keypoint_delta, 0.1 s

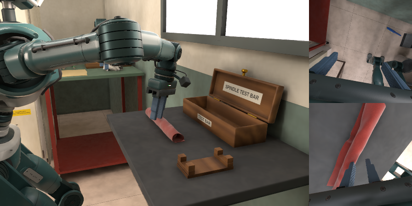R 5 282 803, -20 98 -7, -51 -16 -84, 26. L -271 205 1387, 0 100 0, 39 0 -92, 110. Base. Camera 328, 0 29 96, 100 1 0

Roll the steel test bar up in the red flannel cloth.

R510507504502501503497499496 L500500500 B500500500
